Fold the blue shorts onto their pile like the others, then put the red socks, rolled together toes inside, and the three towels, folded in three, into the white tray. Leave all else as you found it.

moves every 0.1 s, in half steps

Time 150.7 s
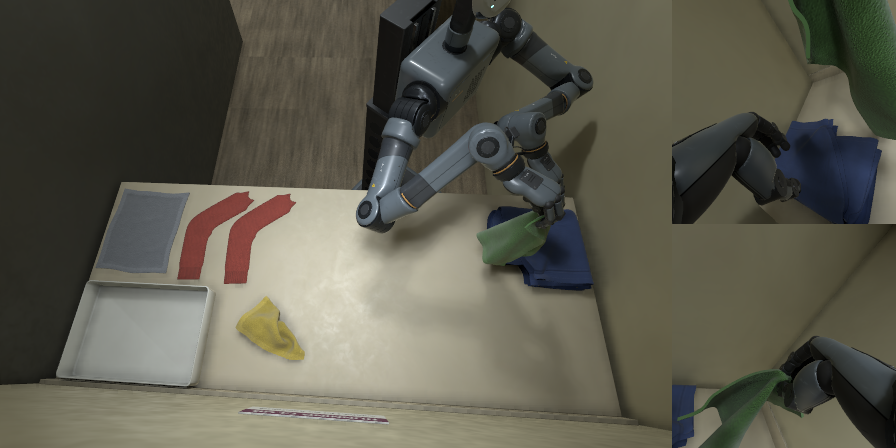C567 R614687332536587467564451441000t518547619i525561625m506558624r487554621e524726352 L645740374510599490433514573043t517483624i526424625m506423624r485423621e684723461

hold
hold
hold
hold
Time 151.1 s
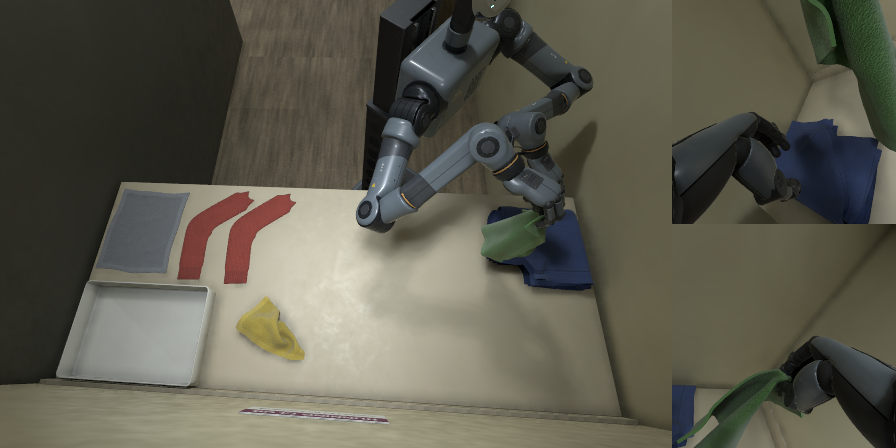C567 R614687332536587467564451441000t518547619i525561625m506558624r487554621e524726352 L645740374510599490433514573043t517483624i526424625m506423624r485423621e684723461

hold
hold
hold
hold
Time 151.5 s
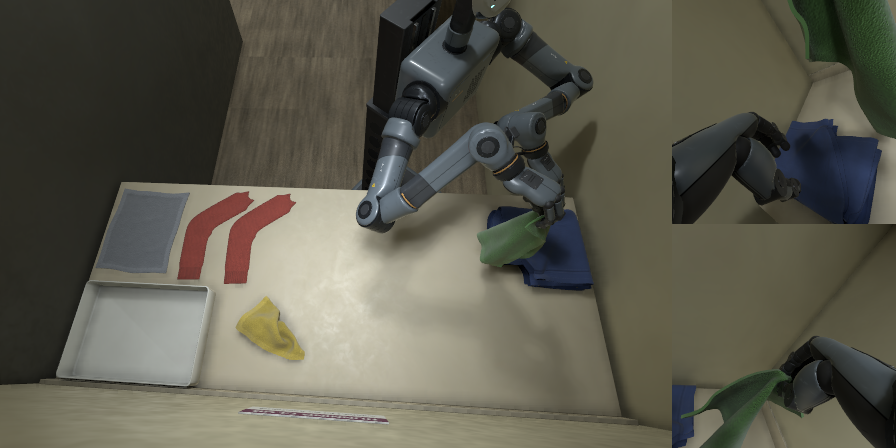C567 R614687332536587467564451441000t518547619i525561625m506558624r487554621e524726352 L645740374510599490433514573043t517483624i526424625m506423624r485423621e684723461

hold
hold
hold
hold
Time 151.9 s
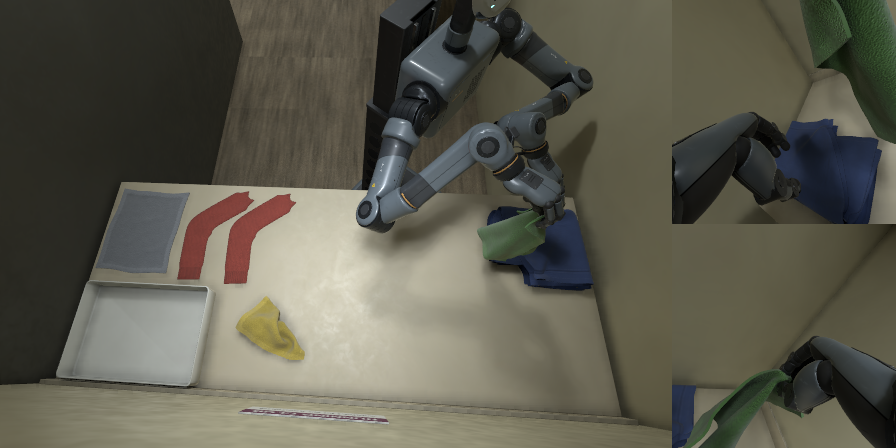C567 R614687332536587467564451441000t518547619i525561625m506558624r487554621e524726352 L645740374510599490433514573043t517483624i526424625m506423624r485423621e684723461

hold
hold
hold
hold
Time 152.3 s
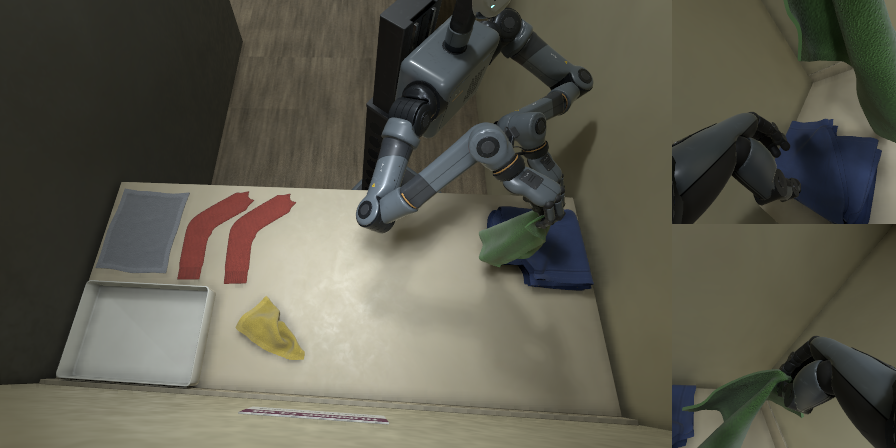C567 R614687332536587467564451441000t518547619i525561625m506558624r487554621e524726352 L645740374510599490433514573043t517483624i526424625m506423624r485423621e684723461

hold
hold
hold
hold
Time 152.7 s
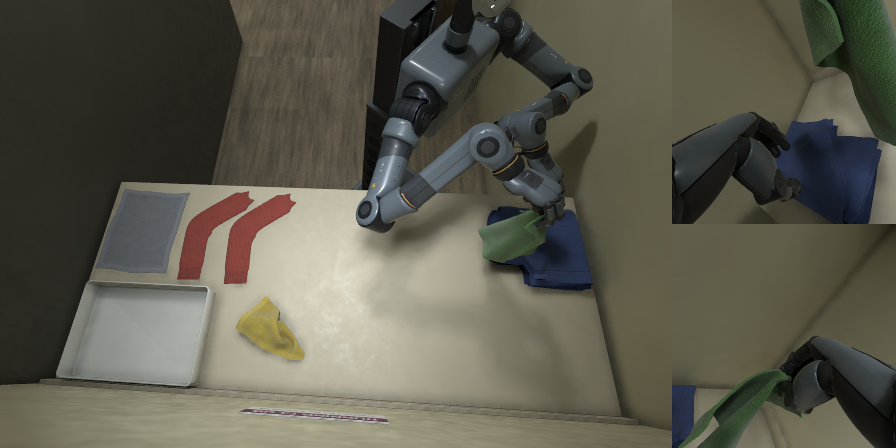C567 R614687332536587467564451441000t518547619i525561625m506558624r487554621e524726352 L645740374510599490433514573043t517483624i526424625m506423624r485423621e684723461

hold
hold
hold
hold
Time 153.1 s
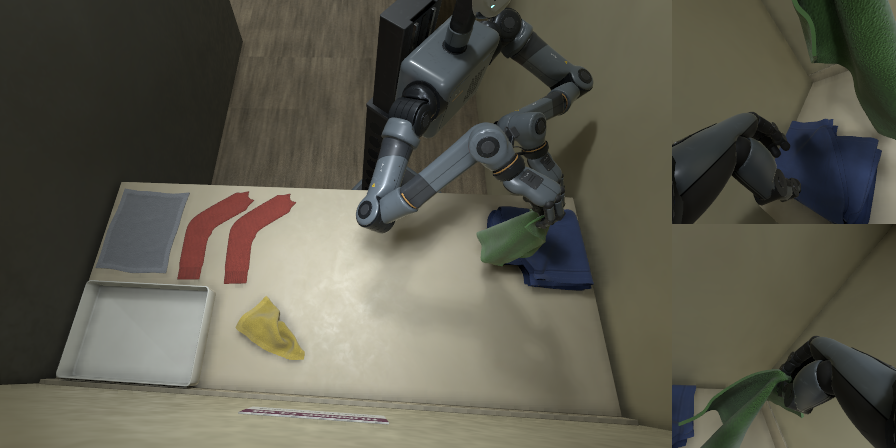C567 R614687332536587467564451441000t518547619i525561625m506558624r487554621e524726352 L645740374510599490433514573043t517483624i526424625m506423624r485423621e684723461

hold
hold
hold
hold
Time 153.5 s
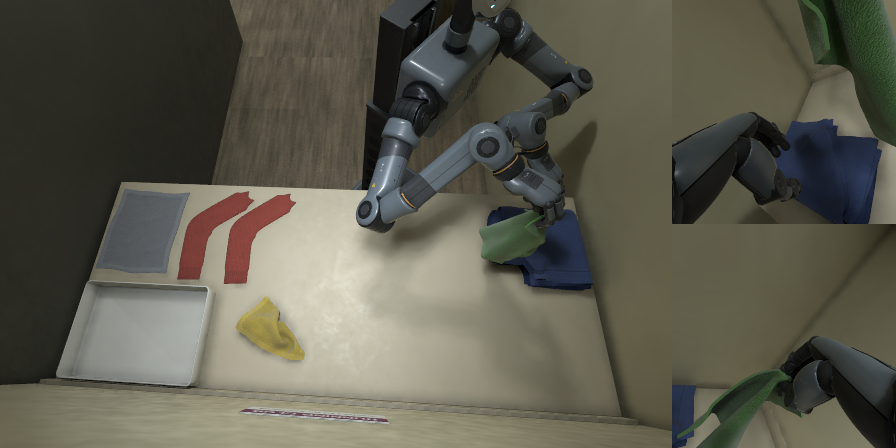C567 R614687332536587467564451441000t518547619i525561625m506558624r487554621e524726352 L645740374510599490433514573043t517483624i526424625m506423624r485423621e684723461

hold
hold
hold
hold
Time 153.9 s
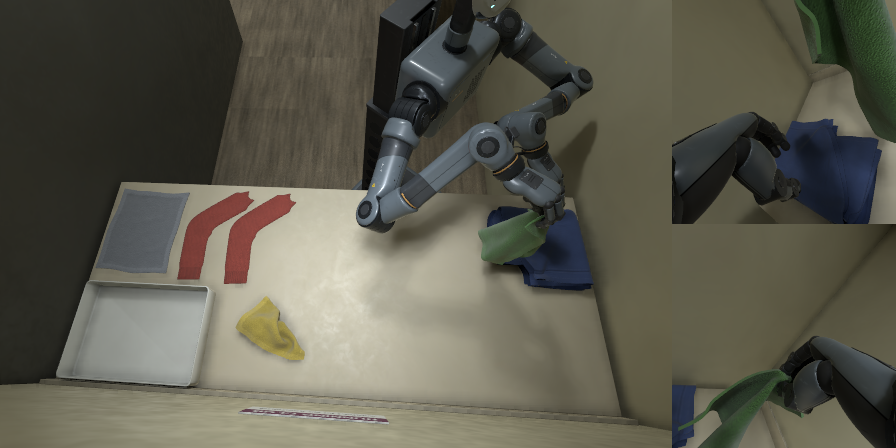C567 R614687332536587467564451441000t518547619i525561625m506558624r487554621e524726352 L645740374510599490433514573043t517483624i526424625m506423624r485423621e684723461

B497500504
B491500512
B483500525
B475499537
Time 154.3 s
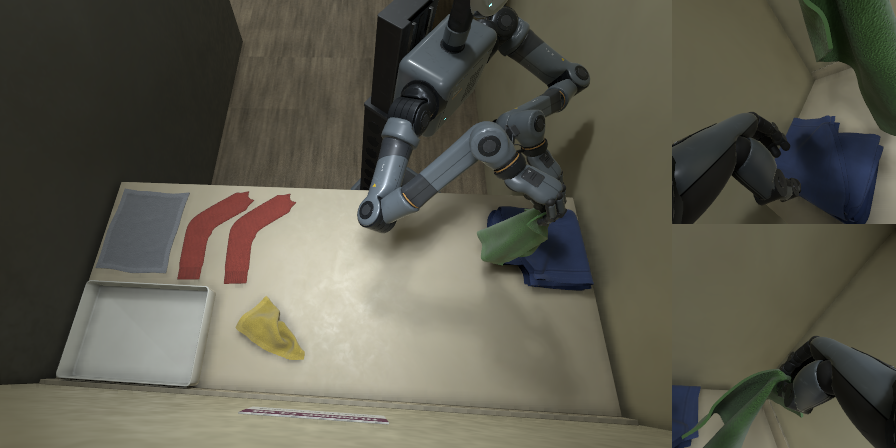C567 R616687334536588468565452442000t518547619i525561625m506558624r487554621e525726353 L645741377510599490432514572043t517483624i526424625m506423624r485423621e682723467

R498496507 L498496507 B467498548
R500496506499498499500 B460498556
L500498503500498500500 B455497562
R497498503r500499500 B451497568
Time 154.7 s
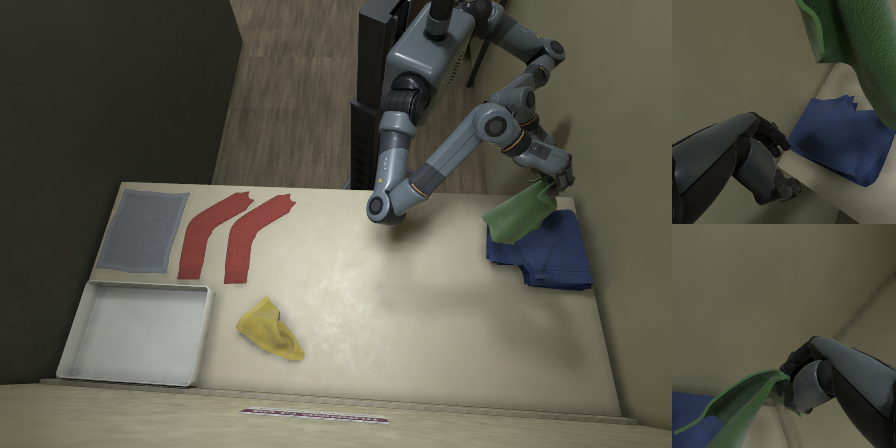C567 R625687356542587475575451455000t518547619i525560625m506558624r487554621e532726357 L647741403512599492420514558043t517483624i526424625m506423624r485423621e668723495

L499498501 B448496572
B445496575
L499500501 B444496577
B445496575
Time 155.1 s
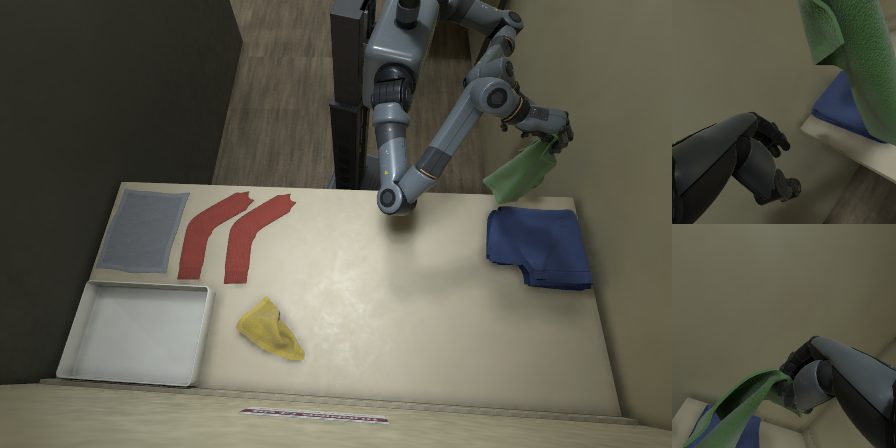C567 R631687385547587485583451473000t518547619i525560625m506558624r487553621e539726365 L641740436513599495408514538043t517483624i526424625m506423624r485423621e640723531

B446496574
B449496570
B453497563
B458498555
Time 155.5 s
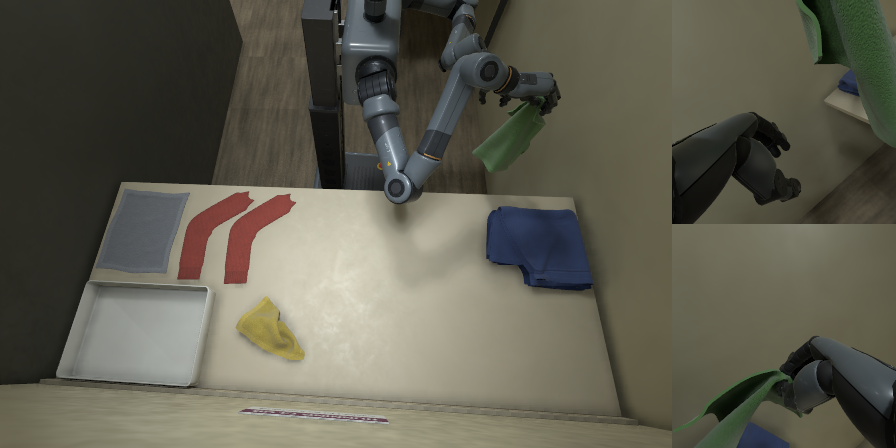C567 R630686411549587495586451490000t518547619i525560625m506558624r487553621e545726374 L630740462514599498403514519043t517483624i526424625m506423624r485423621e607723557

B464498548
B471498541
R503502497 L503500497 B479499530
B487499516
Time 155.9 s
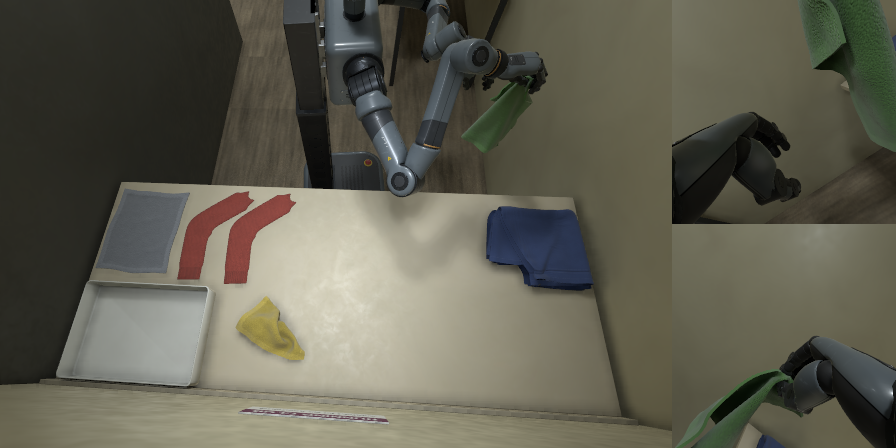C567 R625686429549587502587451503000t518547619i525560625m506558624r487553621e547726379 L617740481514599500401514504043t517483624i526424625m506423624r485423621e585723569

R503502494 L503502494500502500500 B494499506
B493499502
B483499501
B469499501
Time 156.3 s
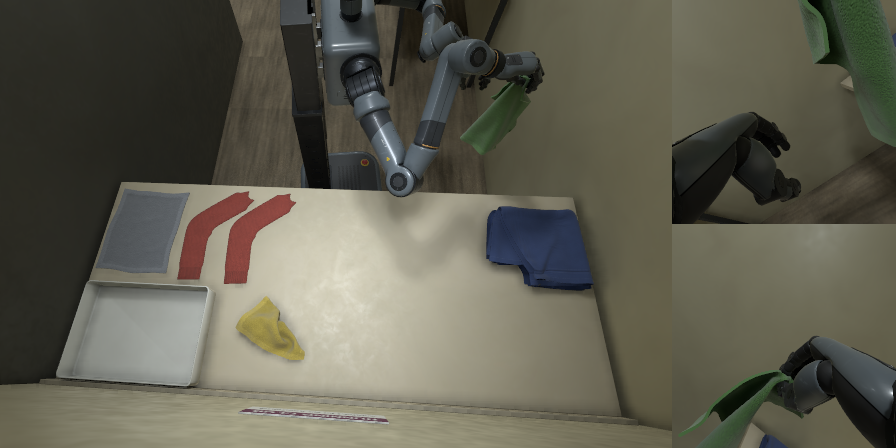C567 R624687430549587503587451504000t518547619i525560625m506558624r487553621e544727380 L616741481514599500401514504043t517483624i526424625m506423624r485423621e580723570

B457499499
B447500497
B441500496
B438500497
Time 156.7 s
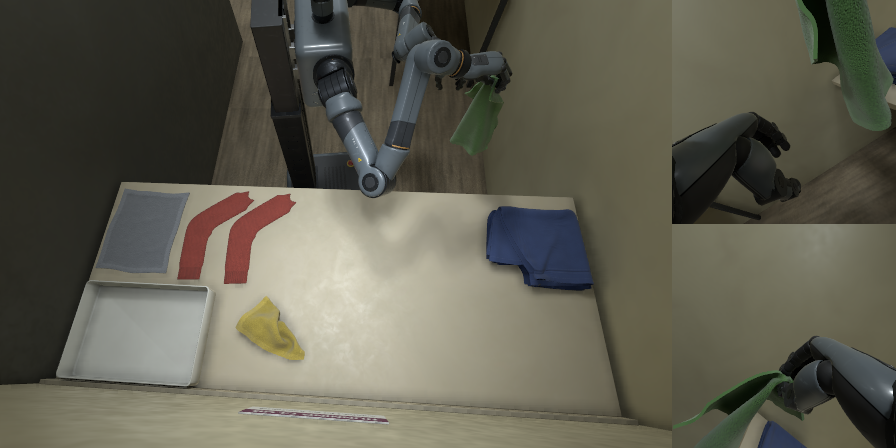C567 R600686430549587503587451505000t518547619i525560625m506558624r487553621e522727379 L591740481514599500401514503043t517483624i526424625m506423624r485423621e558723569

B438500498
B440500498
B446500498
B454500498
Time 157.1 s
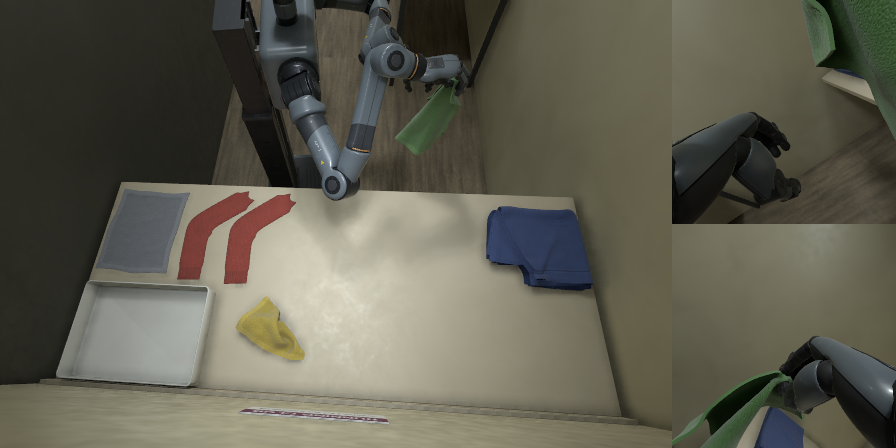C567 R574686428549587503587451505000t518547619i525560625m506558624r487553621e497727378 L565740479515599500401515503043t517483624i526424625m506423624r485423621e532723568

B464500498
B476500498
B489500498
B498500496
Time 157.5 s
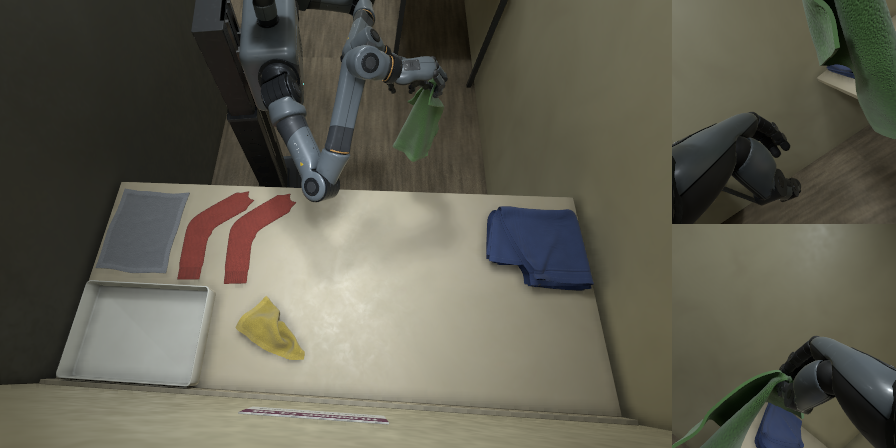C567 R562686427549587503587450504000t518547619i525560625m506558624r487553621e485727377 L553740478515599500401515504043t517483624i526424625m506423624r485423621e521723567

B501500493
B500500488
B500500482
B500500474
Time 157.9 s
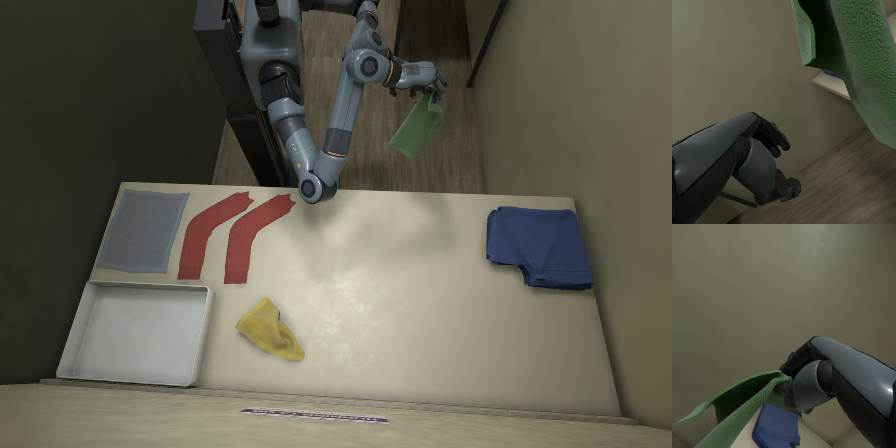C567 R561687423549587501587451501000t518547619i525560625m506558624r487553621e480727375 L554740474514599499401514507043t517483624i526424625m506423624r485423621e523723564

R496498498500502500500 B500500467
B500500461
B500500455
L499500499 B500500450
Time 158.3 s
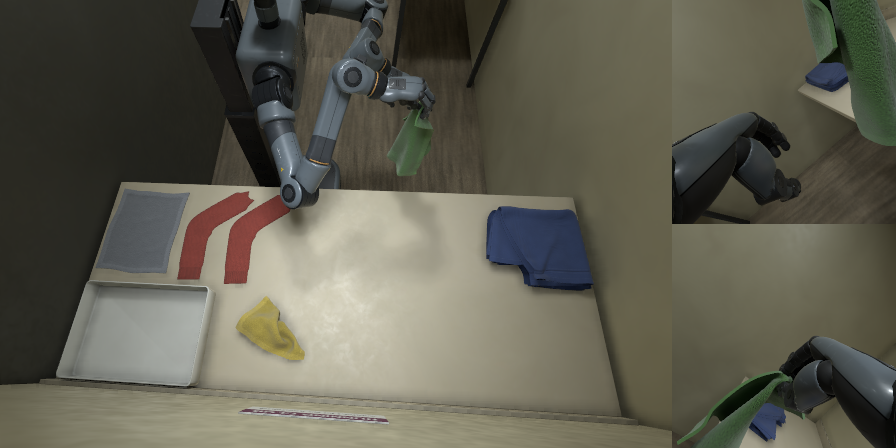C567 R552687408549587495587451490000t518547619i525560625m506558624r487553621e467726370 L551740460514599498403514519043t517483624i526424625m506423624r485423621e531723553

B499500445
B499500441
R499500499 B500500436
R499500499 B500500431
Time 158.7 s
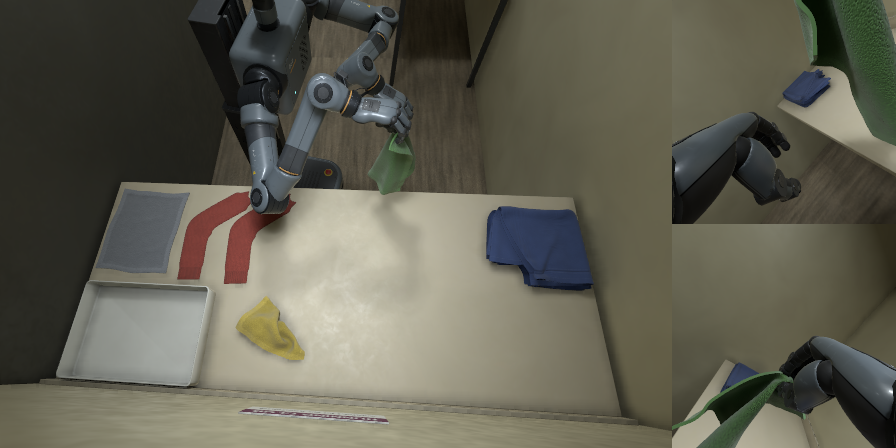C567 R534686389547587486584451475000t518547619i525560625m506558624r487553621e444726367 L543740440513599495408514536043t517483624i526424625m506423624r485423621e540723535

B500500427
L499498499 B500500425
B500500422
B499500419
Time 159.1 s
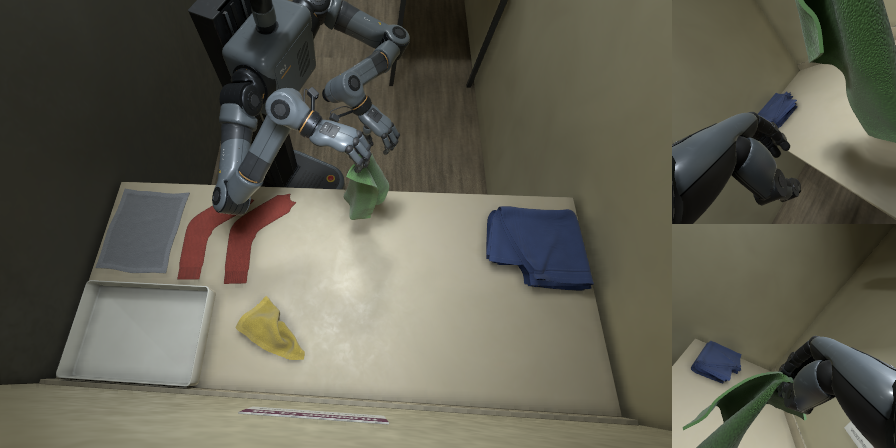C567 R508687369543587476576451457000t517547619i525560625m506558624r487553621e415727368 L528740417512599492418514556043t517483624i526424625m506423624r485423621e547723510

L499500501 B499500417
B500500416
B500500415
B500500414
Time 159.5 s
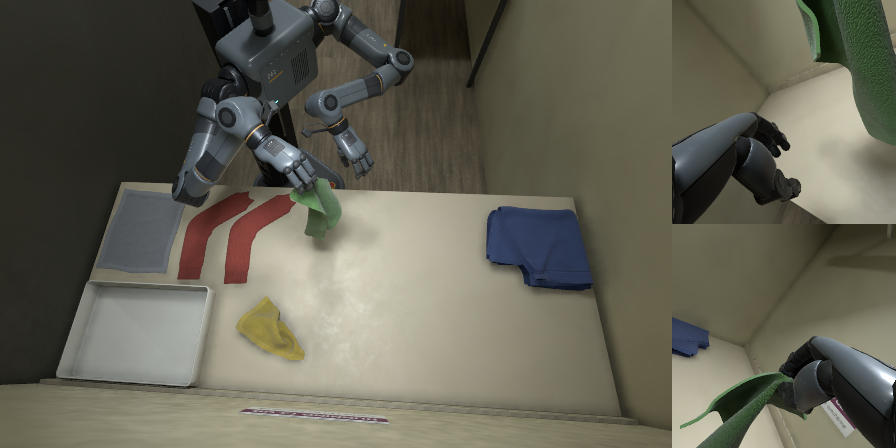C567 R474687355536587466563451439000t517547619i525560625m506558624r487553621e384727377 L505740396510599490435514574043t517483624i526424625m506423624r485423621e547723481

L500500500 B499500414
B499500415
B500500417
B500500418
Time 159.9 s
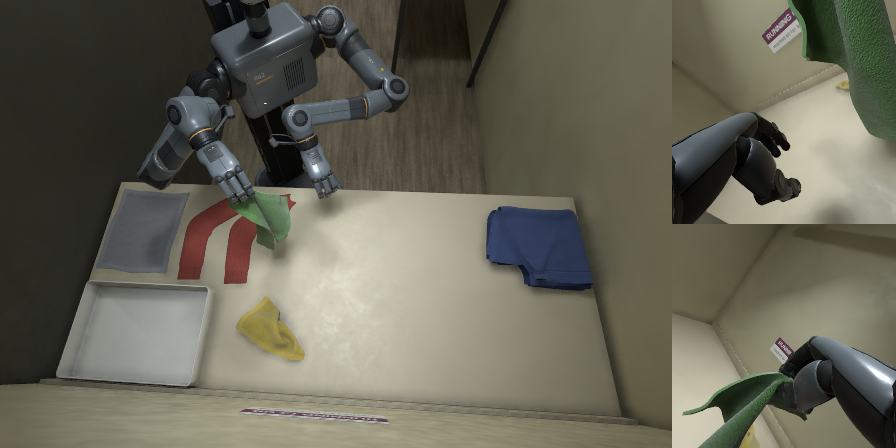C567 R437686349526587458545451425000t517547619i525560625m506558624r487553621e356727394 L478740381507599487456514589043t517483624i526424625m506423624r485423621e540723453

B500500420
B500500422
B500500425
B499500429
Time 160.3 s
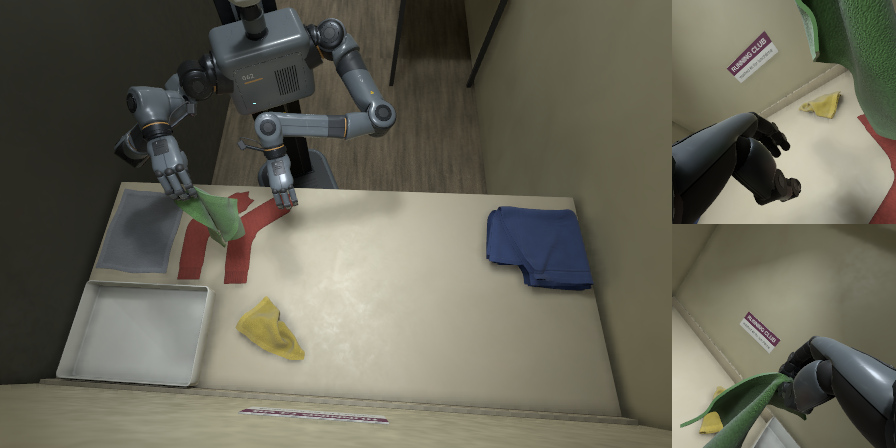C567 R403687352515587453526451417000t517547619i525560625m506558624r487553621e335727415 L450740374504599486478514596043t517483624i526424625m506423624r485423621e528723430

B499500433
B500500437
B500500441
L503500500 B500500447
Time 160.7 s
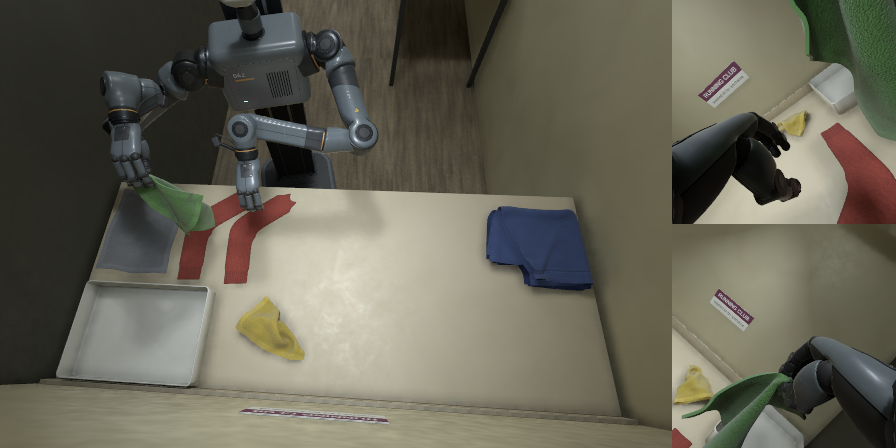C567 R377687362506587451510451413000t517547619i525560625m506558624r487553621e321727436 L427740373501599486497514599043t517483624i526424625m506423624r485423621e513723413

B500500452
B500500458
R503498500 B500500464
B500500470
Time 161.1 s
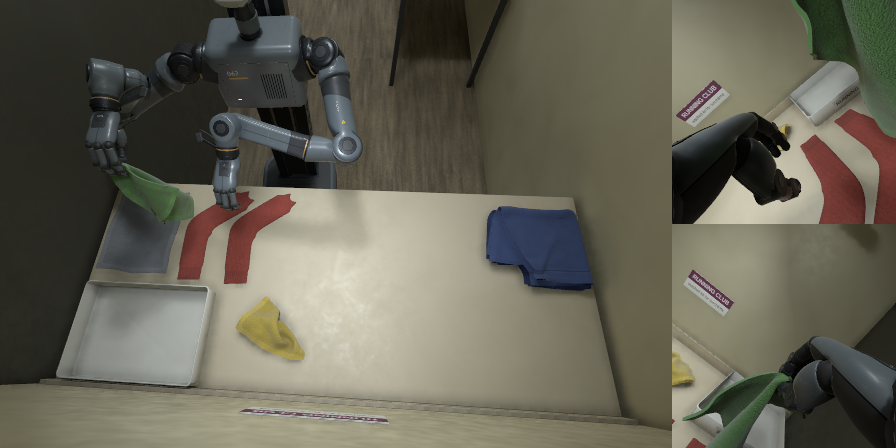C567 R360686370499587451498451413000t517547619i525559625m506558624r487553621e315726451 L411740376499599486510514598043t517483624i526424625m506423624r485423621e502723403

B499500475
B499500481
R503500500 B500500488
L503500500 B500500494
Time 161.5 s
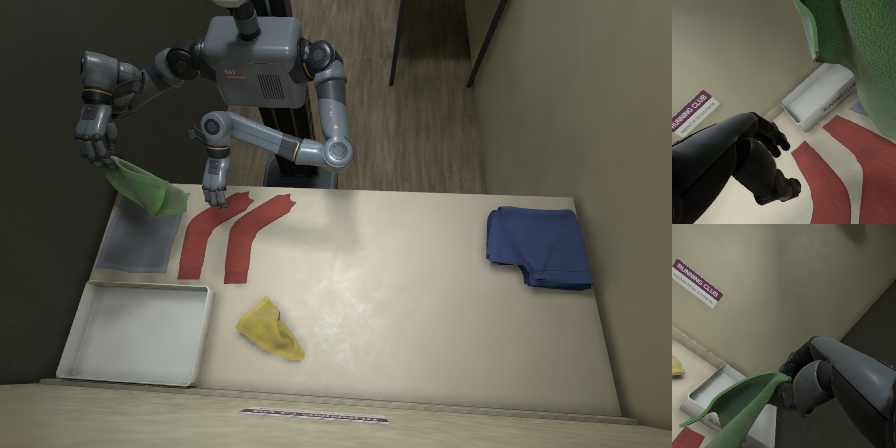C567 R352686375496587451493451413000t517547619i525559625m506558624r487553621e312726459 L404740378498599486516514598043t517483624i526424625m506423624r485423621e496723400

hold
hold
hold
hold
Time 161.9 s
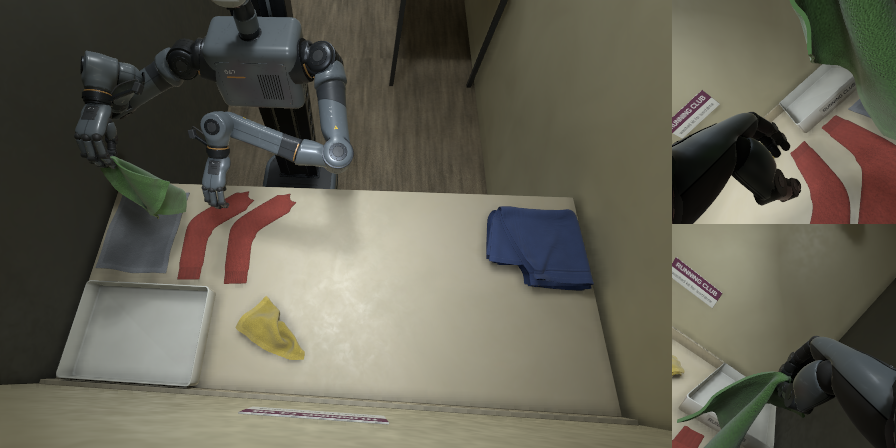C567 R352687375496587451493451413000t517547619i525559625m506558624r487553621e312726459 L404740377498599486516514598043t517483624i526424625m506423624r485423621e496723399

hold
hold
hold
hold
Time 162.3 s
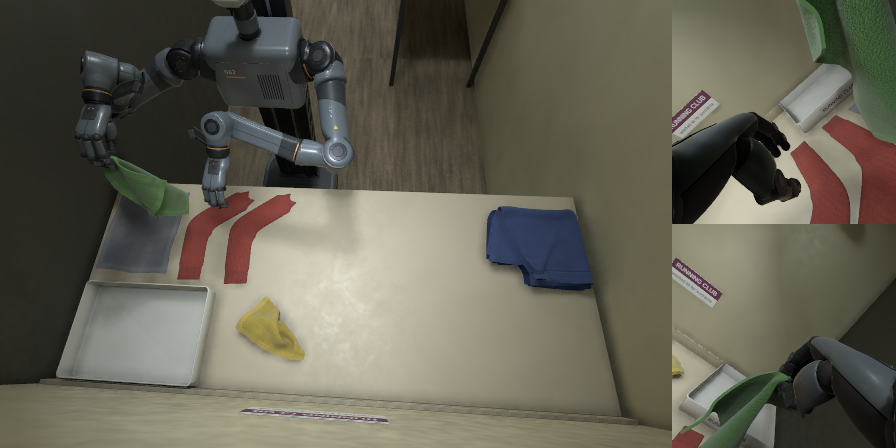C567 R352687375496587451493451413000t517547619i525559625m506558624r487553621e312726459 L404740377498599486516514598043t517483624i526424625m506423624r485423621e497723399

hold
hold
hold
hold
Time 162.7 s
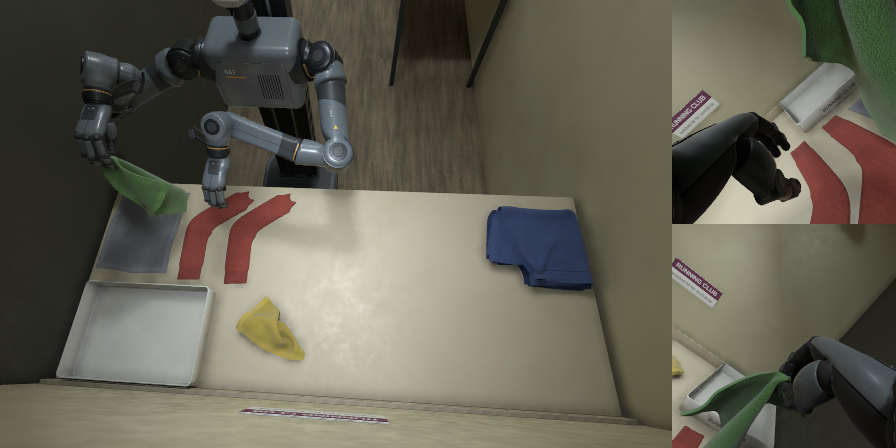C567 R352687375496587451493451413000t517547619i525559625m506558624r487553621e312726459 L404740377498599486516514598043t517483624i526424625m506423624r485423621e497723400

hold
hold
hold
hold
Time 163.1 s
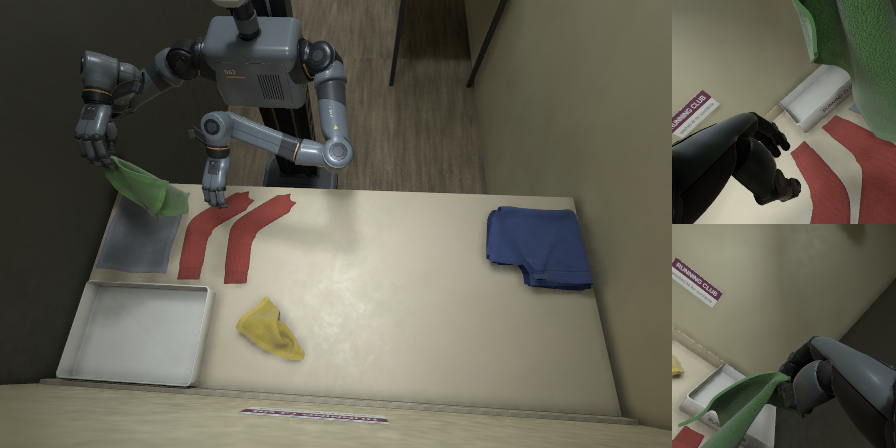C567 R352687375496587451493451413000t517547619i525559625m506558624r487553621e312726459 L404740377498599486516514598043t517483624i526424625m506423624r485423621e497723400

hold
hold
hold
hold
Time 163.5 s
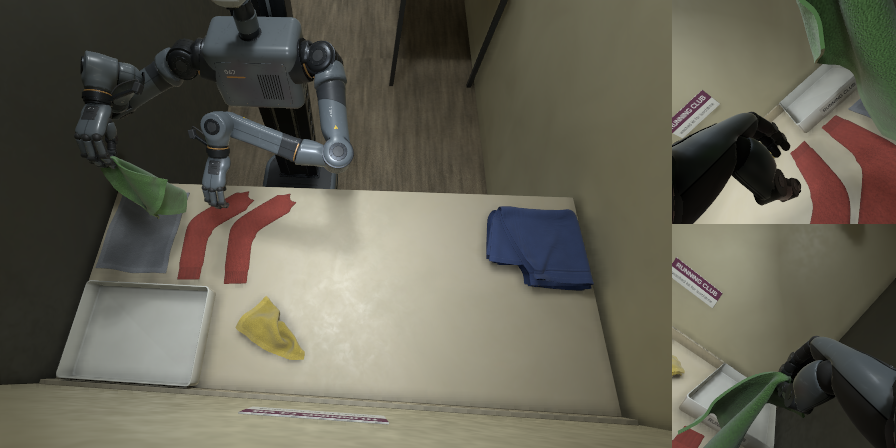C567 R352687375496587451493451413000t517547619i525559625m506558624r487553621e312726459 L404740377498599486516514598043t517483624i526424625m506423624r485423621e497723400

hold
hold
hold
hold
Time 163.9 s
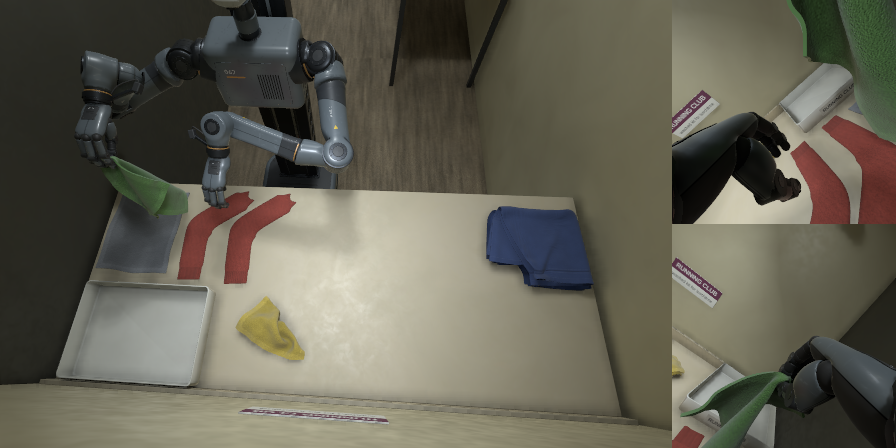C567 R352687375496587451493451413000t517547619i525559625m506558624r487553621e312726459 L404740377498599486516514598043t517483624i526424625m506423624r485423621e497723400

hold
hold
hold
hold
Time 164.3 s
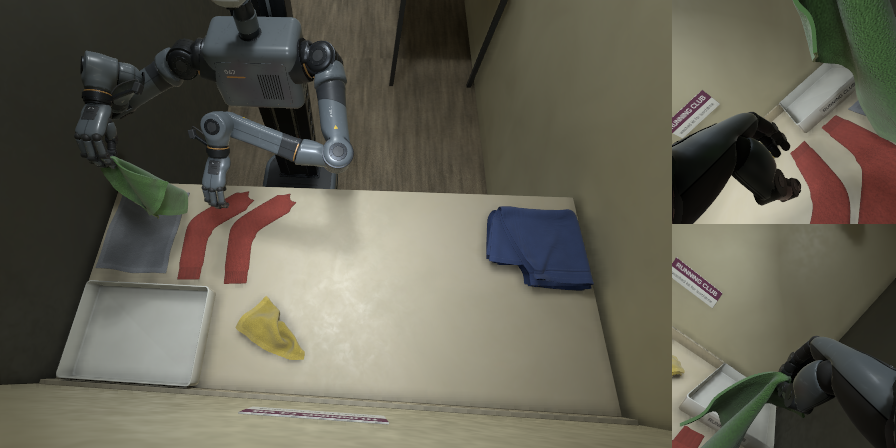C567 R352687375496587451493451413000t517547619i525559625m506558624r487553621e312726459 L404740377498599486516514598043t517483624i526424625m506423624r485423621e497723399

hold
hold
hold
hold
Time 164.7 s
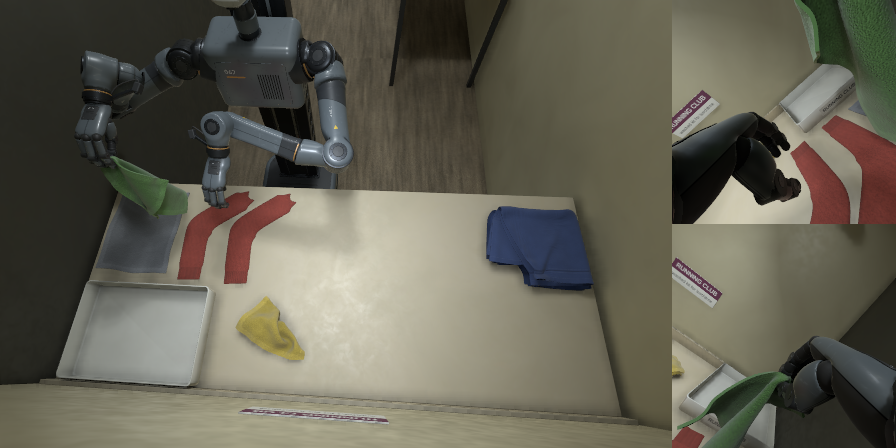C567 R352687375496587451493451413000t517547619i525559625m506558624r487553621e312726459 L404740377498599486516514598043t517483624i526424625m506423624r485423621e497723400

hold
hold
hold
hold
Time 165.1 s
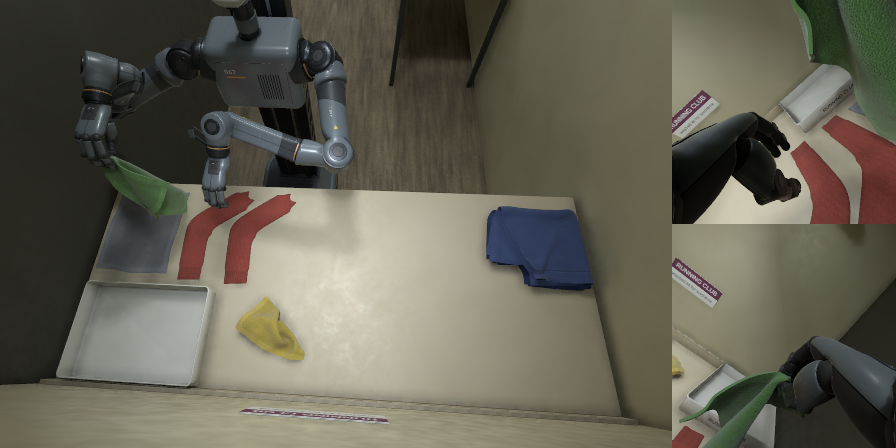C567 R352687375496587451493451413000t517547619i525559625m506558624r487553621e312726459 L404740377498599486516514598043t517483624i526424625m506423624r485423621e497723400

hold
hold
hold
hold
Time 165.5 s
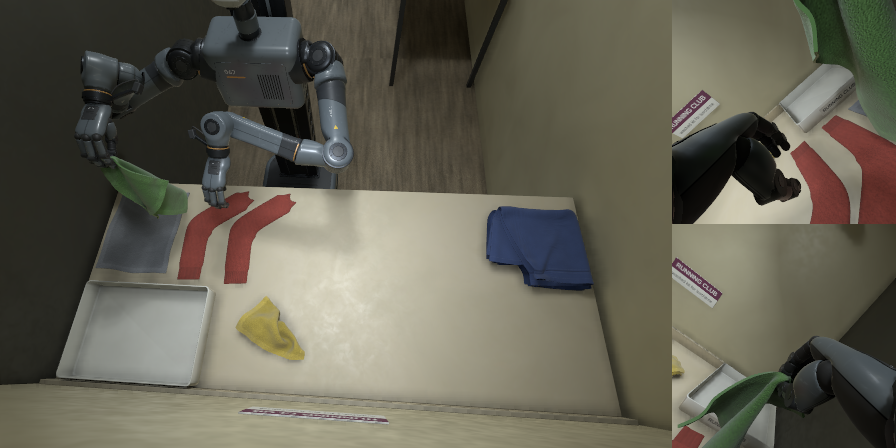C567 R352687375496587451493451413000t517547619i525559625m506558624r487553621e312726459 L404740377498599486516514598043t517483624i526424625m506423624r485423621e497723400

hold
hold
hold
hold
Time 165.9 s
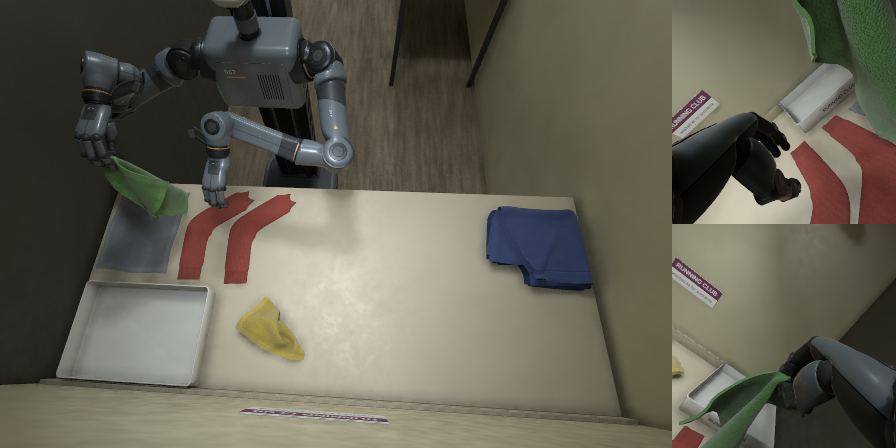C567 R352687375496587451493451413000t517547619i525559625m506558624r487553621e312726459 L404740377498599486516514598043t517483624i526424625m506423624r485423621e497723400

hold
hold
R503498500 L513498496
R504498499 L527496492497498500500
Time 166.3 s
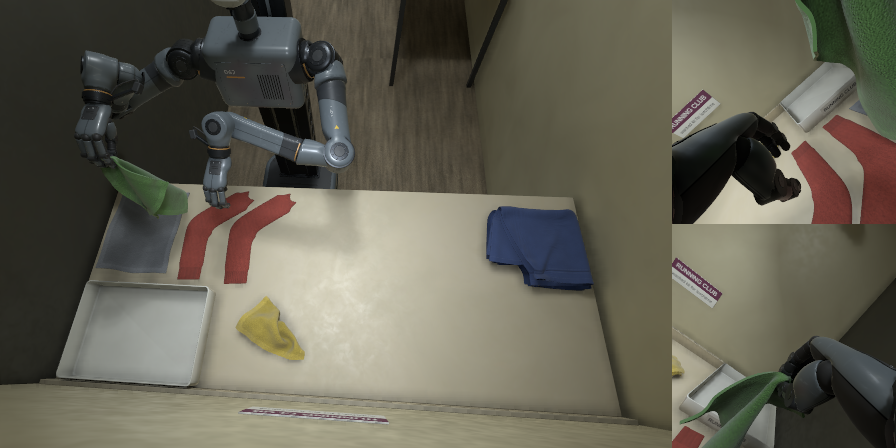C567 R352686375496587451493451413000t517547619i525559625m506558624r487553621e312726459 L406740377498599486516515598043t517483624i526424625m506423624r485423621e498723400

R509498498 L545494487496498501500
R510498496 L556494485496498501500t500501500i500499500
R513496496 L560492483496498501500
R514496495 L560492483496496501500m500499500r500499500
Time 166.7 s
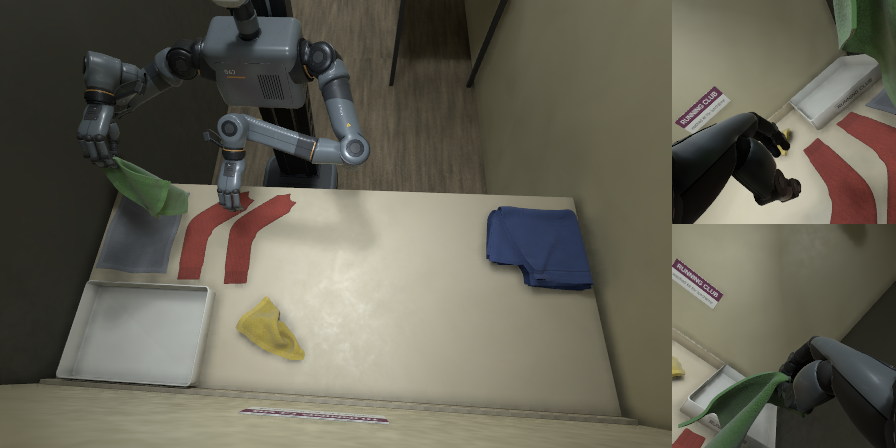C567 R355686374496587451493451413000t517547619i525559625m506558624r487553621e312725458 L418738373497598482514518597044t517483624i526423625m506423624r485423621e508724402

R516498494 L559490482496496498500e557492519
R516498494 L559490482496498498500t500501500e554490521
R517498492 L559490482494496500500e554490524
R520496493 L559490482494496500500i500499500m500499500r500499500
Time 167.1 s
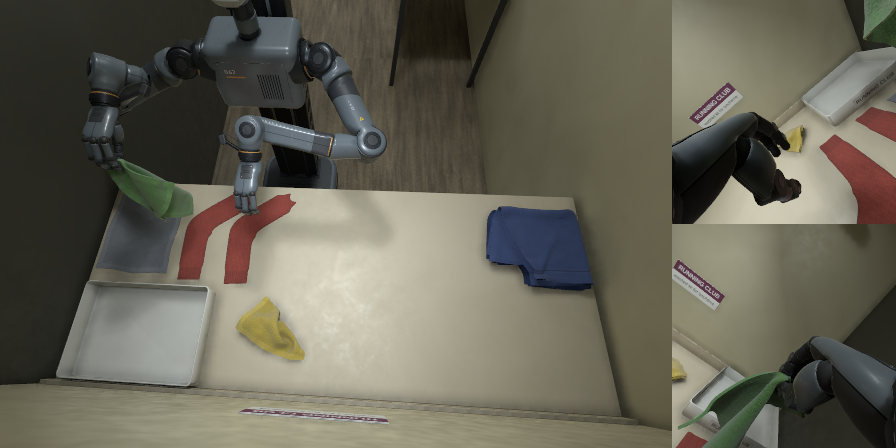C567 R358686372496587451493451413000t517547619i525559625m506558624r487553621e312722456 L431736368498598478511522597045t517484624i526423625m506423624r485423621e521722407

R522496491 L559488482494496500500
R523498490 L558486480496496501500t500501500i500499500r500499500
R526496490 L558486480494496500500
R530496489 L558486480493496501500t500501500i500499500m500499500r500499500
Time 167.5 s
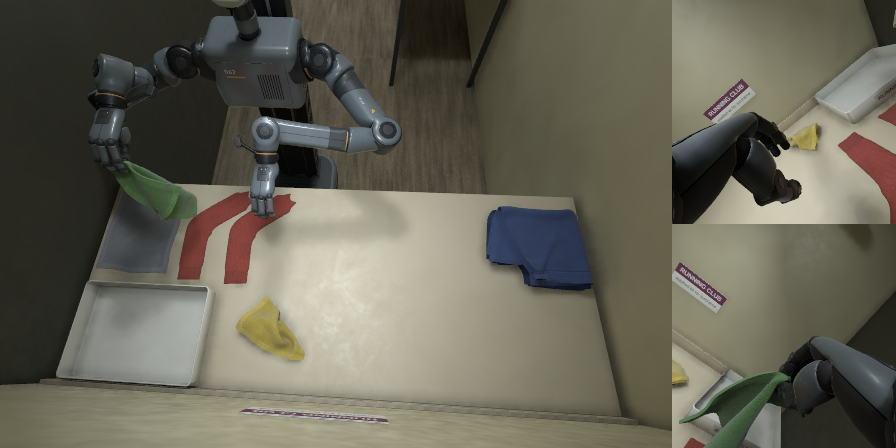C567 R363685370496587451493451413000t517547619i525559625m506558624r487553621e312718453 L442734364498597475509525596046t517485624i526422625m506422624r485422621e532720414

R535496488 L556484479493496501500
R536496486 L556480479493496501500t500502500i500498500m500499500r500498500e543478536
R541494482 L552478477493496501500i500499500m500499500e539476535
R548494481 L549476477491494502500i500499500m500499500e531480531
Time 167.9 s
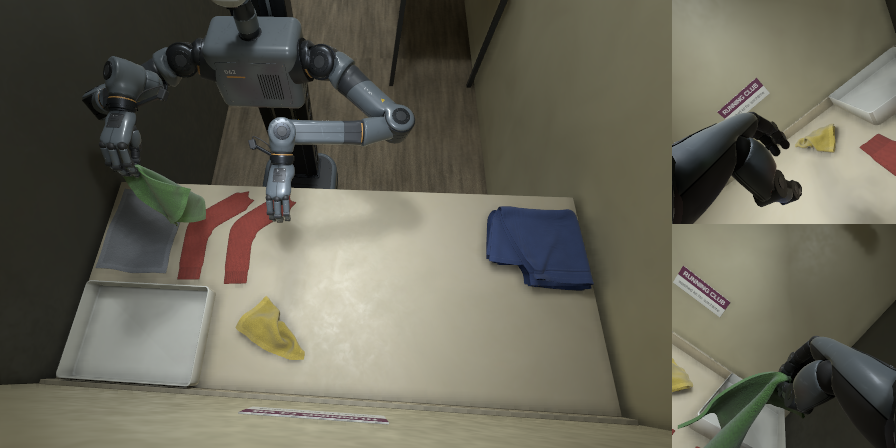C567 R371684367496587451493451413000t517547619i525559625m506558624r487553621e313712447 L454730359498595469506531595049t516486624i527421625m506421624r484420621e542716422

R548496481 L541476479492494510500
R546496483500502500500 L532476482496494517500i500499500m500499500
R546496483500504500500 L526476482499492525500
R545494481499504499500 L525478483500492530500t500501500i500499500m500499500r500499500
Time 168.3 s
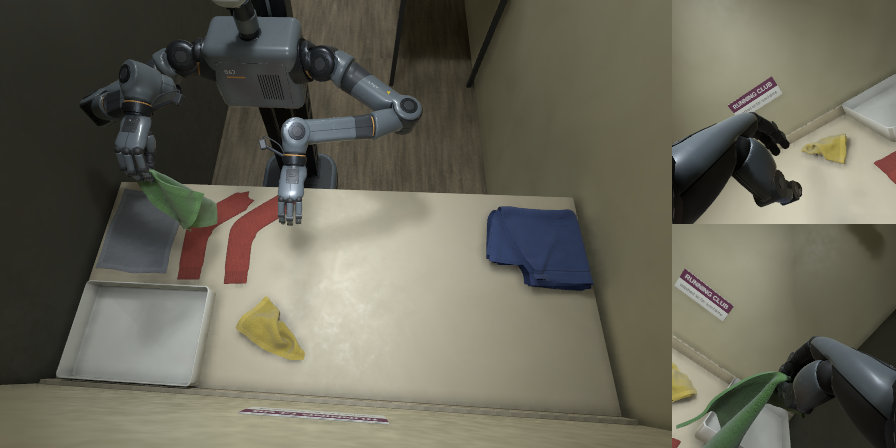C567 R383683362495587451491451413000t517547619i525559625m506558624r487553621e318707437 L462724354486593466495534594050t516487624i527420625m506420624r484420621e547715428

R546496480500506497500 L522480486500492530500
R551496481 L522478486501492531500i500499500
R552496480500504500500 L522478486501492531500
R554496479500506500500 L521476487498492531500t500501500m500499500r500499500
